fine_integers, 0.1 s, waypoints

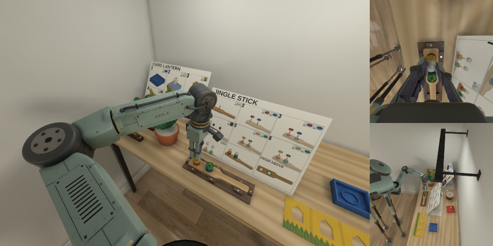R 627 -48 89, 0 0 -100, 82 -57 0, 23. Base. Camera 242 0 546, 78 0 -62, 0 -100 0
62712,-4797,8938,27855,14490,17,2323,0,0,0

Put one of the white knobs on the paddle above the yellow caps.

62812,-4798,8738,27854,14492,14,1556,-38,20,3
